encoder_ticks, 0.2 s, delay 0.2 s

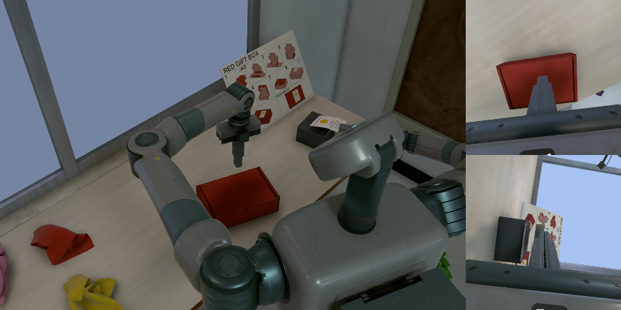R joints 45 59 -71 56 13 59 -35, 712 -458 121, 66 75 0, 0 0 100, 0. L joints 86 10 -90 79 -94 89 -110, 653 -21 160, 0 1 -100, 2 -100 -1, 0. Torso joints 794. Base. Camera -373 414 1233, 68 -28 -68, -38 -93 0
2563,2725,1235,2690,2190,2718,1652,0,3027,2163,1026,2949,977,3061,799,0,794,0,0,2048

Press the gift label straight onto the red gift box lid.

2390,2803,1371,3066,2361,2394,1439,0,3027,2162,1026,2947,976,3060,798,0,795,0,0,2048
